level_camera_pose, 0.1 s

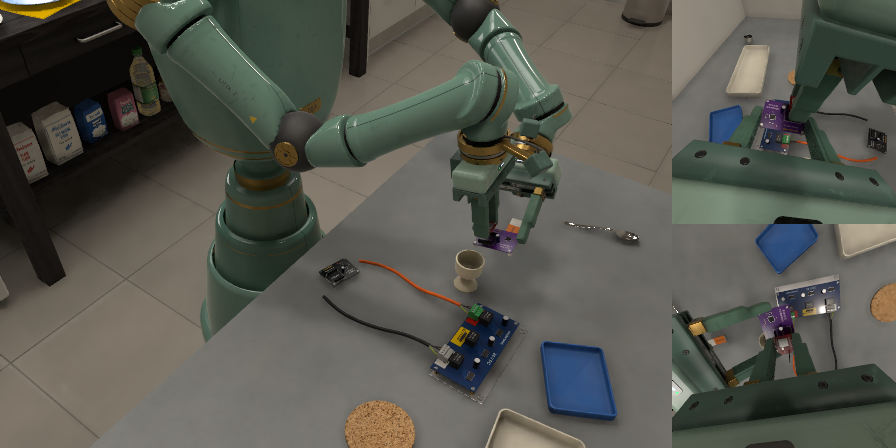R 225 596 689, 17 98 -7, -55 4 -83, 23. L 252 615 696, -37 53 -76, -81 20 54, 59. Base. Camera 798, 0 66 75, 100 -1 0
R556649422517598493445504417023 L563654424463553424419520554059 B500500500

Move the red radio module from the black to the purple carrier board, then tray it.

R557650422517598493445504417000 L563654424463553424419520554049
